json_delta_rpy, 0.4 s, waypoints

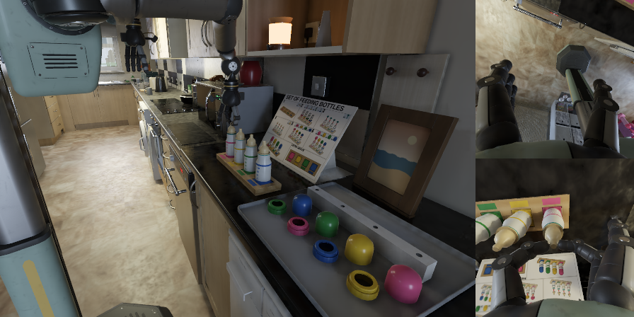R 610 16 1077, 2 3 -100, 25 97 4, 12, tips 0 -17 128, 23 86 141, 0 12 130, -23 87 140. L 364 320 1299, 0 1 -100, 0 -100 -1, 126, tips 0 76 145, 23 -74 147, 0 -74 147, -23 -74 147. Base. Camera -18 -794 1331, 59 72 -37, 77 -63 0

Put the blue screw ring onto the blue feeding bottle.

{"right": {"position": {"x": -0.2, "y": 0.2, "z": 33.3}, "rotation": {"roll": -0.4, "pitch": 0.4, "yaw": 0.0}, "grip": 0.19, "thumb": {"thumb_x": 0.0, "thumb_y": -4.3, "thumb_z": 1.3}, "index": {"index_x": 0.0, "index_y": 14.9, "index_z": -10.9}, "middle": {"middle_x": 0.0, "middle_y": 8.0, "middle_z": 0.0}, "ring": {"ring_x": 0.0, "ring_y": 14.1, "ring_z": -10.1}}, "left": {"position": {"x": -0.3, "y": 0.4, "z": 0.0}, "rotation": {"roll": -0.3, "pitch": 0.2, "yaw": 0.1}}, "base": {"forward": -0.2, "left": -0.3, "turn_left": 0.0}}
